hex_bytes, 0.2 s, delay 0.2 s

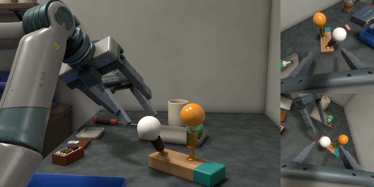R -28 144 733, 51 64 57, 86 -41 -31, 85. L -2 223 886, 55 68 -49, -66 0 -75, 100. Camera 345, 0 17 98, 100 1 0

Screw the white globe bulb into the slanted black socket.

done
